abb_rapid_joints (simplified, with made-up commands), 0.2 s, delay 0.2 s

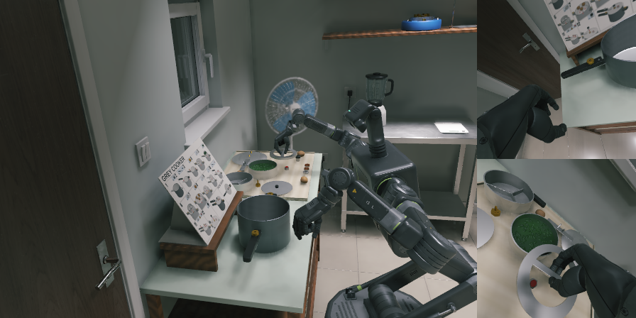R joints 147 105 -107 100 78 -86 8, 377 -600 111, -8 1 -100, 96 -25 -8, 9, tips 15 35 124, 23 59 125, 6 59 125, -10 42 56, -22 42 51. L joints 124 84 -76 124 86 -92 44, 418 365 203, 1 0 -100, -100 -9 -1, 19, tips 15 -23 125, 15 -70 125, 6 -43 75, -10 -40 66, -22 -39 60. Torso joints 157. Base. Camera 604 1409 911, 1 -93 -38, -100 2 -7
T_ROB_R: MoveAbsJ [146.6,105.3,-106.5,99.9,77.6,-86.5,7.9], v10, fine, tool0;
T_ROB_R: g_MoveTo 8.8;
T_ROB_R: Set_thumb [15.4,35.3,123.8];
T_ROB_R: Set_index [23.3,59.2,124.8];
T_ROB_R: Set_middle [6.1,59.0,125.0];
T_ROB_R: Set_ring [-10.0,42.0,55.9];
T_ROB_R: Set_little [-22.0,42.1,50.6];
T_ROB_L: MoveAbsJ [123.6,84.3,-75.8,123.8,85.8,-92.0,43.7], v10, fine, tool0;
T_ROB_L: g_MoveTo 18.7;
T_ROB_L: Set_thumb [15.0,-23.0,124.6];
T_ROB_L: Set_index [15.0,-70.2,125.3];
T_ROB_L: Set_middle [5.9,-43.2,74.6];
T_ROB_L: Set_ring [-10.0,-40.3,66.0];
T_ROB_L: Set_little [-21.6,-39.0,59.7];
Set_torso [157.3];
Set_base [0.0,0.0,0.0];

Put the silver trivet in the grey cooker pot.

T_ROB_R: MoveAbsJ [146.6,101.0,-104.6,116.0,79.6,-92.1,27.6], v400, fine, tool0;
T_ROB_R: g_MoveTo 0.0;
T_ROB_R: Set_thumb [17.2,54.0,116.4];
T_ROB_R: Set_index [21.7,49.2,121.2];
T_ROB_R: Set_middle [5.8,49.3,120.1];
T_ROB_R: Set_ring [-10.4,41.5,56.6];
T_ROB_R: Set_little [-21.7,42.1,50.5];
T_ROB_L: MoveAbsJ [123.7,84.1,-75.8,123.7,85.8,-92.1,43.6], v10, fine, tool0;
T_ROB_L: g_MoveTo 18.8;
T_ROB_L: Set_thumb [15.2,-22.9,124.8];
T_ROB_L: Set_index [15.1,-70.2,126.0];
T_ROB_L: Set_middle [5.8,-43.3,74.7];
T_ROB_L: Set_ring [-10.3,-40.3,66.7];
T_ROB_L: Set_little [-21.3,-39.7,59.3];
Set_base [-0.1,0.0,0.0];
